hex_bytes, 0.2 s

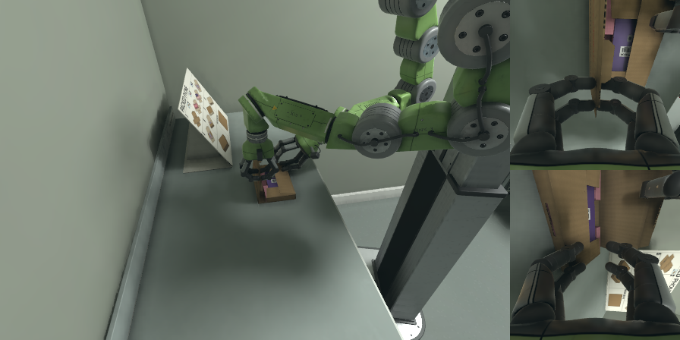R 58 586 773, -82 56 -8, -56 -83 -7, 32, tips 18 -24 147, 18 24 147, -18 24 146, -18 -23 147. L -16 562 658, 0 100 -1, 99 0 13, 0, tips 18 7 127, 18 -7 126, -18 -7 126, -18 7 127. Base. Camera 643, -3 63 78, 100 5 0

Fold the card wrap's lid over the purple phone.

800800800800800800BB280080080080080080080080080080080080080189D77786780B7FEFFF80080080080080D8008008008008007EE7F9800800800
